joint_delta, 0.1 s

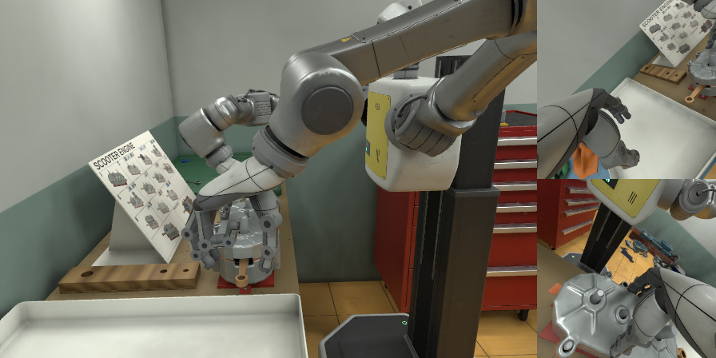R joints 91 6 -66 75 120 -92 -87, 471 200 894, 5 3 -100, -99 10 -5, 95, tips 9 -5 134, 22 105 136, 7 107 135, -10 110 132. L joints 28 128 -43 111 136 -35 -24, 457 598 1003, 0 0 -100, -97 25 0, 58, tips 13 -14 134, 26 -88 135, 7 -88 135, -11 -44 71. Torso joints 612. Base. Camera 405 1033 1243, 2 -96 -30, -100 -1 -4

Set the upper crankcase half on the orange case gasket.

R492481503447514472468499t500499500i499499500m499498500r499499500 L498496504496497497502501t500500500i500500500m500499500r500500500
